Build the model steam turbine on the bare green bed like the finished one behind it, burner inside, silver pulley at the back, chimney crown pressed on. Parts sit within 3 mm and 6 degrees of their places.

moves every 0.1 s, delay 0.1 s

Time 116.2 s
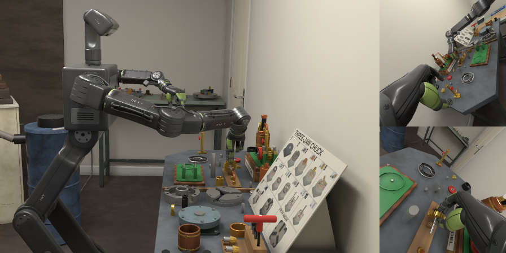C513 R545628654500600500501500600014t515533625i524561626m506562626r490540566l478539560e484577591 L488594748527591470438541567035t515487625i515419626m506457574r490460566l479461560e389558795

Rt500505500i500493500m500494500
Rt500501500i500499499m500497500
R499500499t500506498i499496498m500499498r500500499l501500499
R499500499t501511496i499495497m500498497r500500497l501500498
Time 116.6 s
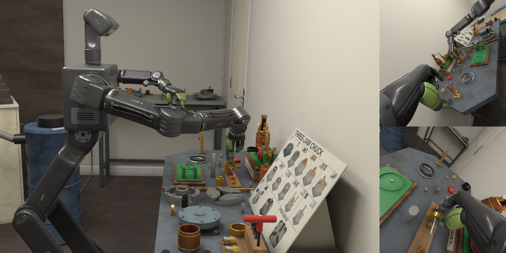C513 R545627655500600500502500600010t515534625i524558626m506558626r490540566l478539560e484577591 L488594748527591470438541567035t515487625i515419626m506457574r490460566l479461560e389558795

Rt501512496i499494498m500496498l501500497
Ri499494498m500495498r500500497
Rr500500497l501500497
Rr500500497
Rr500500497l501501498
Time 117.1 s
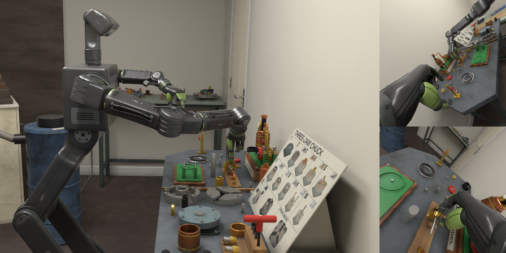C513 R545628654500600500502500600008t515535624i524557626m506559625r490540563l479539556e484577591 L488594747527591470438541567035t515487625i515419626m506457574r490460566l479461560e389558795

Rr500500497l500500498
hold
Rr500501497l500500498
R499498499
R499493499
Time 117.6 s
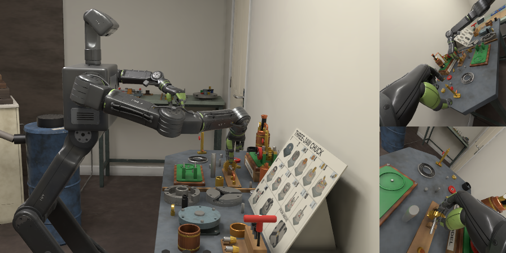C513 R545628654500600500502500600008t515535625i524557626m506558625r491540558l479539553e484577591 L488594747527591470438541567035t515487625i515419626m506457574r490460566l479461560e389558795

R499487499r499501499l500501499
R499477499
R498468499
R498457499500501500500t502511496r500501499l500501499e503478495
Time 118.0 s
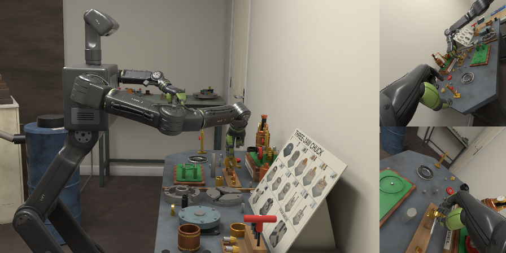C513 R545622655500600500501500600008t515535625i524557626m506559625r490541557l479540552e484576590 L488594748527591470438541567035t515487625i515419626m506457574r490460566l479461560e389558795

R496451497500503500500e503474491
R489451493500511500500
R480458488500519500500
R473473484500526500500
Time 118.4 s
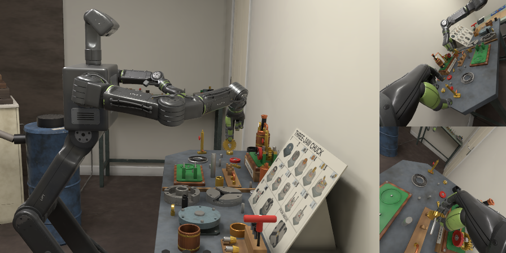C513 R542603653500600500513500599008t515535624i524558626m506559625r490542556l478541551e484567584 L488594748527591470438541567035t515487625i515419626m506457574r490460566l479461560e389558795

R469490483501531500500
R468501484501532500500
R468504484501532500500
R468505484500532501500
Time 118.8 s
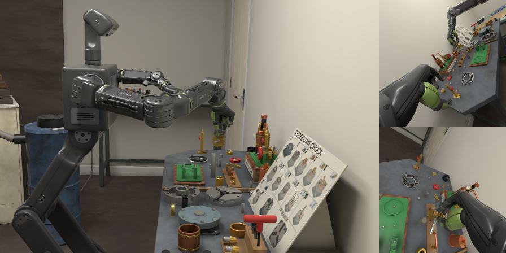C513 R530599645502600500554499584008t516535624i524558626m506559625r490542556l478541551e475564565 L488594747527591470438541567035t515487625i515419626m506457574r490460566l479461560e389558795

R468506484500532501500
R468505483500532500500
R469505483500532500500
R469505483500533501500
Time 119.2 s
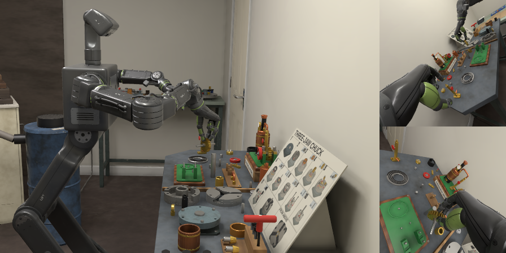C513 R517602638501600500586499550008t516535624i524558626m506559625r490542556l478541551e467564555 L488594748527591470438541567035t515487625i515419626m506457574r490460566l479461560e389558795

R470507483500532501500e497502497
R473513484500529500500e499505500
R476520487500525500500e501509503
R485524492500515501500
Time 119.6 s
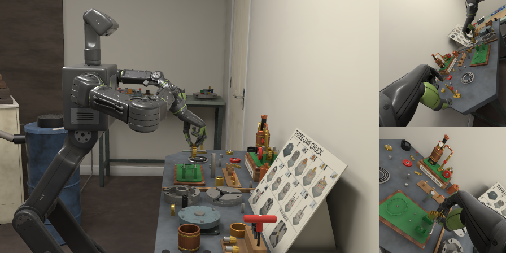C513 R505607631501600500600498508008t516535624i524558626m506559625r490542556l478541551e465566553 L488594748527591470438541567035t515487625i515419626m506457574r490460566l479461560e389558795

R494525496499506501500
R498520498
R499513499
hold
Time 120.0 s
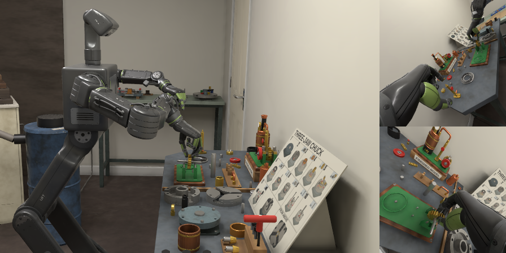C513 R503617630501600500600499498008t516535624i524558626m506559625r490542556l478541551e465571554 L488594747527591470438541567035t515487625i515419626m506457574r490460566l479461560e390558795

R499500500
hold
hold
hold
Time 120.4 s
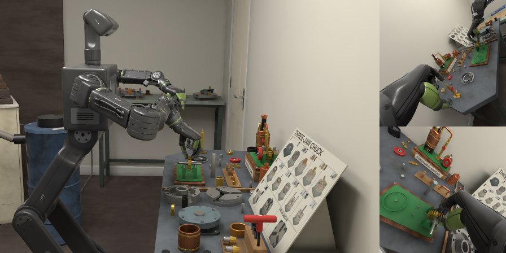C513 R503618630500600500600500498008t516535624i524558626m506559625r490542556l478541551e464572554 L488594747527591470438541567035t515487625i515419626m506457574r490460566l479461560e389558795

R499502499500500499500
R499505499501500498500
R499506500
R499505499
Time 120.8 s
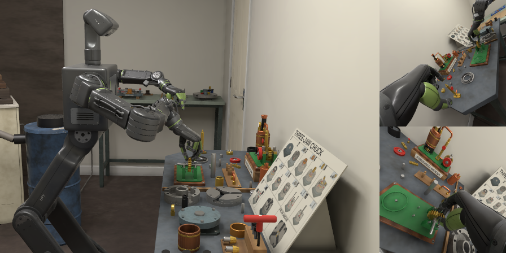C513 R503620630502600500600498498008t516535624i524558626m506559625r490542556l478541551e464573554 L488594748527591470438541567035t515487625i515419626m506457574r490460566l479461560e389558795

hold
hold
hold
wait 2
R499501499500500499500
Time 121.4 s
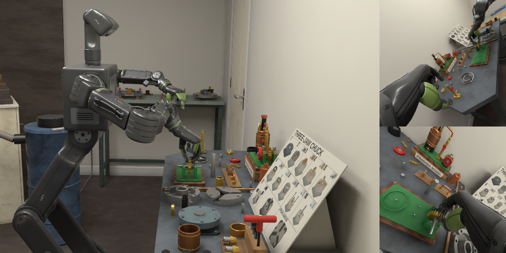C513 R503621630502600500600498498008t516535624i524558626m506559625r490542556l478541551e464574553 L488594748527591470438541567035t515487625i515419626m506457574r490460566l479461560e389558795

R498503499500500498500
R498503499
hold
hold
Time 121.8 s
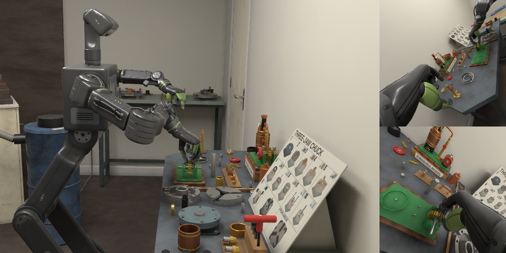C513 R503622630504600500600496498008t516535624i524558626m506558625r490542556l478541551e463575553 L488594748527591470438541567035t515487625i515419626m506457574r490460566l479461560e389558795

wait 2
Rt501505499i499497499m500498499
Rt500501500i500500501m500499500
Rt500498500i500502500m500502500
Rt500496500i500504500m500504500
Rt500494500i500507499m500506500r500499502l500499501
R499498499r500497503l501497503
R499491499t500497500i500503500r500499506l500498505
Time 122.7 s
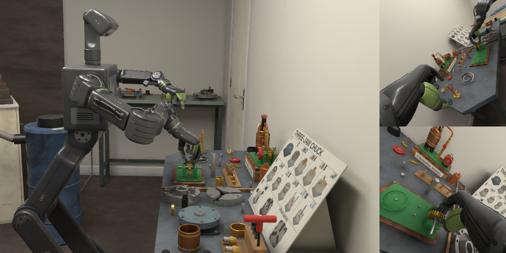C513 R503622630504600500600496498016t515531624i524562626m507562625r490542556l478541551e463575553 L488594748527591470438541567035t515487625i515419626m506457574r490460566l479461560e389558795

R499484499i499501500
R499482499r500500504l500500503
R499483499r500500502
R499486499r500500502l501500502
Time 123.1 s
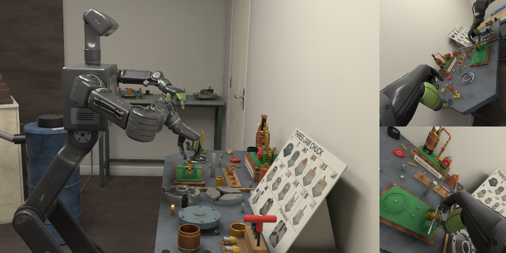C513 R502617630504600500600496498022t515529624i524565626m507565625r490540562l478539556e464573553 L488594748527591470438541567035t515487625i515419626m506457574r490460566l479461560e389558795

R499491499r500500502
Rr500500502l501500502
Rr500500502
R499499499l500500501
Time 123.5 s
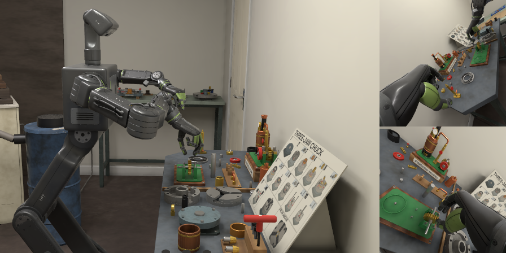C513 R502613630504600500600496498022t515529624i523565626m507565625r490540565l479539558e464571553 L488594748527591470438541567035t515487625i515419626m506457574r490460566l479461560e389558795

Rl500500501
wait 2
Ri500502500m500499500
Rt499491502i499512502m499492494
Rt499476502i497525502m498479476
Rt500466500i496534499m499479459
